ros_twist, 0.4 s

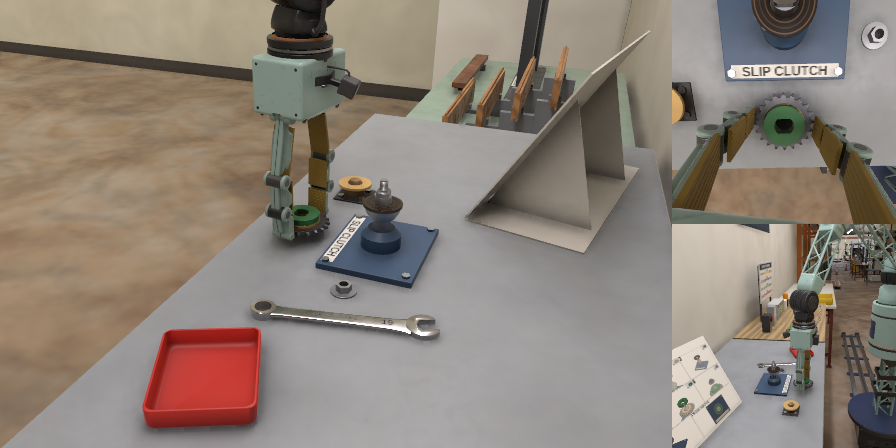R 546 665 40, 0 0 -100, -18 -98 0, 86. Camera 874 -124 457, -29 84 -46, 94 33 2

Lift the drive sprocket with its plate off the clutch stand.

twist: {linear: {x: 0.000, y: 0.000, z: -0.036}, angular: {x: 0.00, y: 0.00, z: 0.00}}
gripper: {position: 0.076}
